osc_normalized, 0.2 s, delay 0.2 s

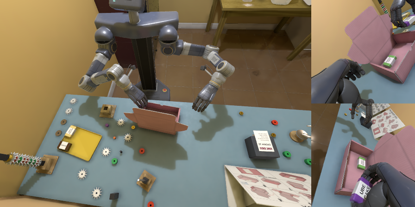R 455 45 897, 0 -1 -100, 51 86 -1, 61, tips 15 8 125, 21 84 125, 4 83 125, -13 83 122, -27 81 109. L 478 390 912, 25 -19 -95, -75 59 -31, 62, tips 15 -8 124, 21 -85 126, 4 -85 125, -13 -85 122, -28 -88 109. Base. Camera 885 208 1641, -49 -8 -87, -6 100 -6

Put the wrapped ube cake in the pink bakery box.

[0.054, 0.314, -0.042, -0.007, -0.001, 0.175, 0.04, 0.000, 0.000, 0.000, 0.000, 0.000, 0.000, 0.000, 0.000, 0.000, 0.000, 0.000, 0.000, 0.000, 0.000, 0.000, 0.000, 0.000, 0.000, 0.000, 0.000, 0.000, -0.29, 0.000, 0.000, 0.000, 0.000, 0.000, 0.000, 0.000, 0.000, 0.000, 0.000, 0.000, 0.000, 0.000, 0.000, 0.000, 0.000, 0.000, 0.000]
